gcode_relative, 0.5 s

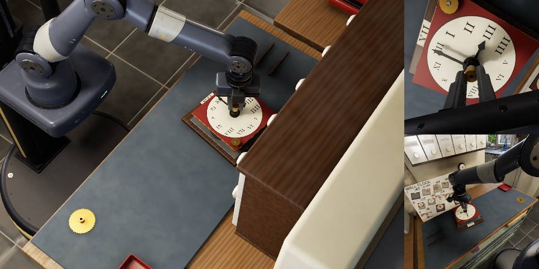R 565 210 112, 0 0 -100, 82 57 0, 18. Base. Camera 991 -560 1478, -28 41 -87, 81 59 1

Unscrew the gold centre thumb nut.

G91 G1 X-0.3 Y-0.1 Z0.2 A0.1 B0.0 C58.0 S11.9
